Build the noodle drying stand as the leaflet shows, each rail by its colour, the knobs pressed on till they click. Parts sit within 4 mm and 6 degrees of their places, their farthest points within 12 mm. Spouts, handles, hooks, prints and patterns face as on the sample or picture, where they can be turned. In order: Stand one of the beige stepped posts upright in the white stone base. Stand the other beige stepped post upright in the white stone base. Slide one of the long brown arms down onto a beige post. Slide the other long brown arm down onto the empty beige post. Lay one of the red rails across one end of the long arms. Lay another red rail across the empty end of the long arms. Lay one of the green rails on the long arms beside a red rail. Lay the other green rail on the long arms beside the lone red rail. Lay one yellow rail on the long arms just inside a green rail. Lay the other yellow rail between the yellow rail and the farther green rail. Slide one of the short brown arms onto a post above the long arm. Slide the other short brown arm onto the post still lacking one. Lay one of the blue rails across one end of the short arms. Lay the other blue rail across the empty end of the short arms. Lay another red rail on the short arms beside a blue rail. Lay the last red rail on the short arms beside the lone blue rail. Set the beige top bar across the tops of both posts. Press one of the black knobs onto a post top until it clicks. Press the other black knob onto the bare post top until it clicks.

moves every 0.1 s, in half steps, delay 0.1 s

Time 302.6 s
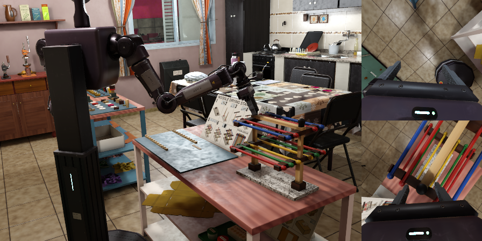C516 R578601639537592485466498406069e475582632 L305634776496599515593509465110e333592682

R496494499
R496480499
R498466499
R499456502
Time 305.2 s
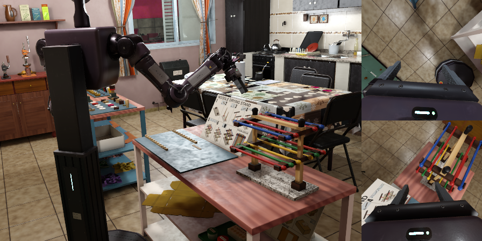C516 R571583672547582469464486408070e485574632 L304634776496599515593509465110e333592682

hold
hold
hold
hold
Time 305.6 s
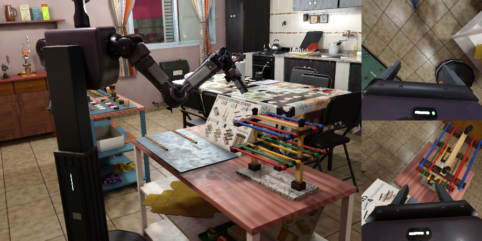C516 R571583672547582469464486408070e485574632 L304634776496599515593509465110e333592682

done
